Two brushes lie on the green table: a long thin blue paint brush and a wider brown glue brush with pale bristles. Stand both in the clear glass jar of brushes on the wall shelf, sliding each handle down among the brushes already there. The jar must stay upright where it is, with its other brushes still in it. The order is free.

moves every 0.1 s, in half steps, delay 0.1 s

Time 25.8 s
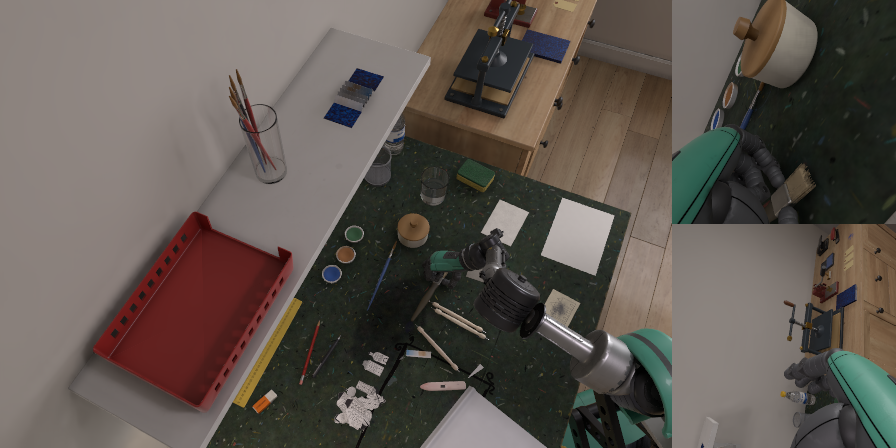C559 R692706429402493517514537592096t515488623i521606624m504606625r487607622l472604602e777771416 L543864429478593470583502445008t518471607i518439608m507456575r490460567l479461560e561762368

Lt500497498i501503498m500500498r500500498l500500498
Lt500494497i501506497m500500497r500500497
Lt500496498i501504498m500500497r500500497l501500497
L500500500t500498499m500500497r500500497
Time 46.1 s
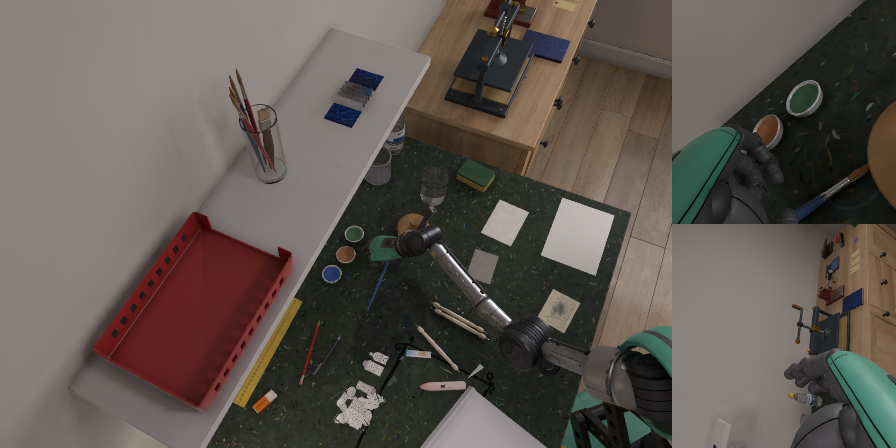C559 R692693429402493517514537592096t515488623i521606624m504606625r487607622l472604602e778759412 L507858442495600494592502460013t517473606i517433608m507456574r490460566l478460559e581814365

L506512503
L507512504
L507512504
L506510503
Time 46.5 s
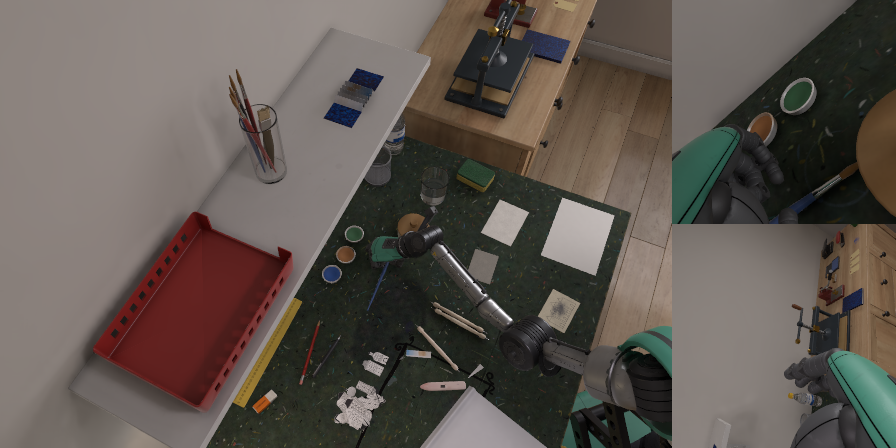C559 R692693429402493517514537592096t515488623i521606624m504606625r487607622l472604602e778759412 L509860443495600494592502460013t517473606i517433608m507456574r490460566l478460559e582815365

L504512501
L506510503
L504512501
L503512500
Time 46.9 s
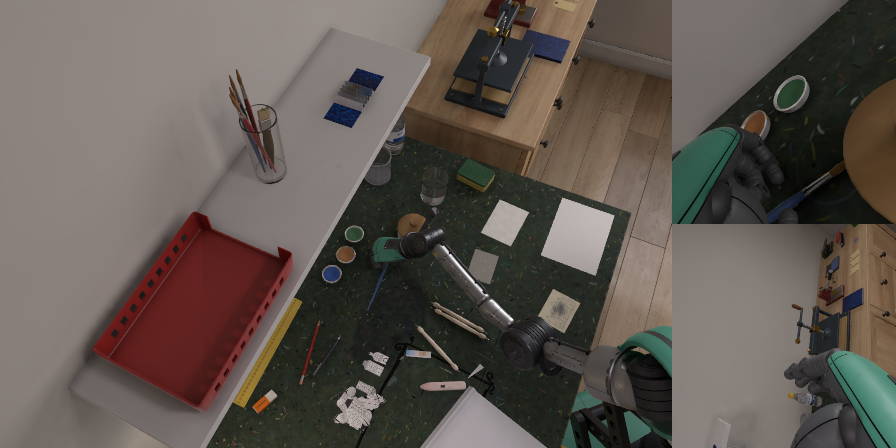C559 R692693429402493517514537592096t515488623i521606624m504606625r487607622l472604602e778759412 L510862443495600494592502460013t517473606i517433608m507456574r490460566l478460559e583815366

L500514500
L500512500
L499512499
L499512499
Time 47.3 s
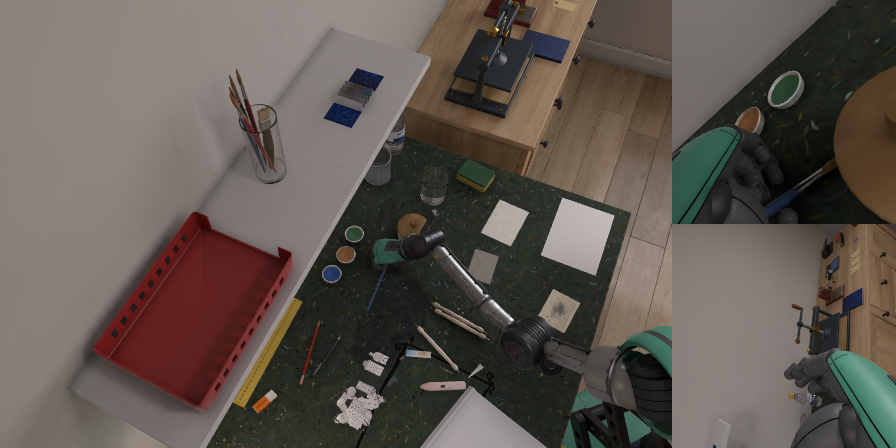C559 R692693429402493517514537592096t515488623i521606624m504606625r487607622l472604602e778759412 L509865443495600494592502460013t517473606i517434608m507456574r490460566l478460559e583815366

L500512500
L501498499
Li500499500
hold
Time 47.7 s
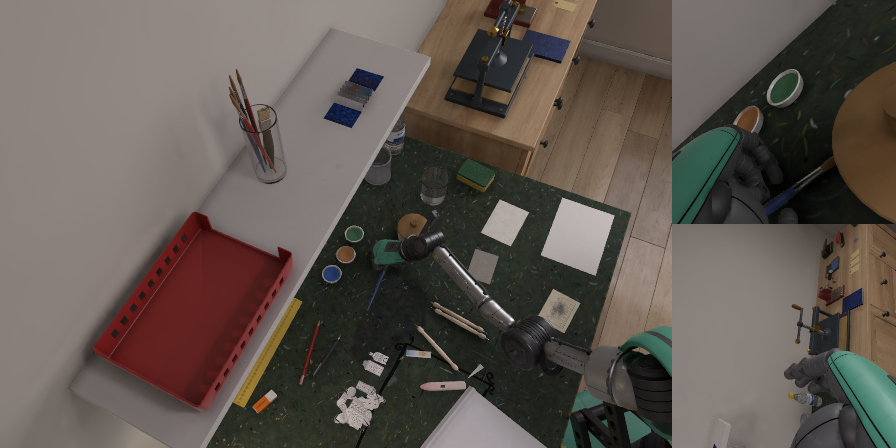C559 R692693429402493517514537592096t515488623i521606624m504606625r487607622l472604602e779759411 L510865443495600494592502460013t517473606i517433608m507456574r490460566l478460559e583815366

hold
L500498500
hold
Lt500495500i500504500
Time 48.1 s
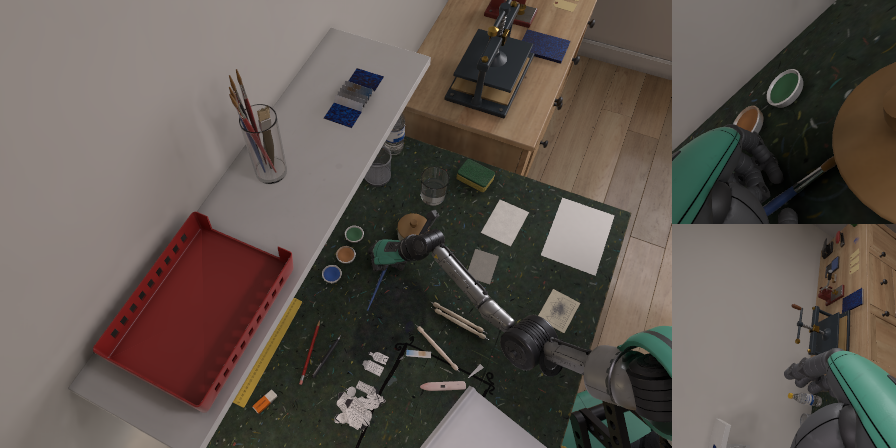C559 R692693429402493517514537592096t515488623i521606624m504606625r487607622l472604602e778759412 L510865443495600494592502460013t517473606i517433607m507456574r490460566l478460559e583815366

Lt501495500
Li501505500
Li500505500
Lt500499500i500505500
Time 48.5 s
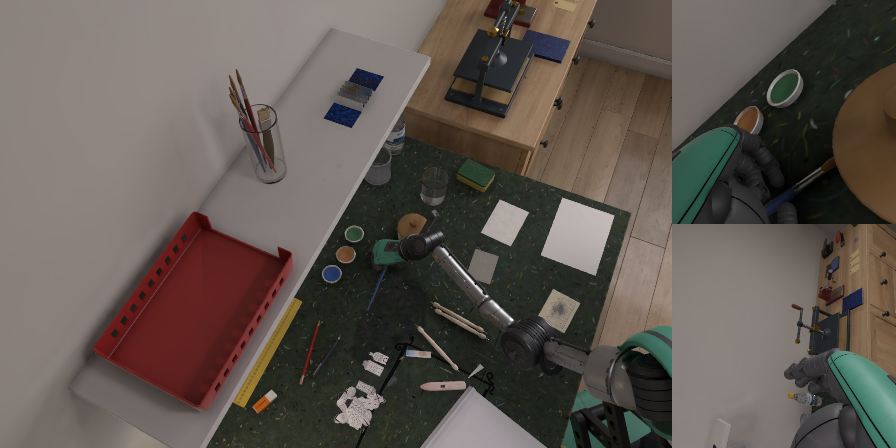C559 R692693429402493517514537592096t515488623i521606624m504606625r487607622l472604602e778759412 L510865443495600494592502460005t518468606i518439608m507456574r490460566l478460559e583815366

Lt500499500i501505500
Lt500498500i501505500
Lt500497500i501505500
Lt500496500i500505500
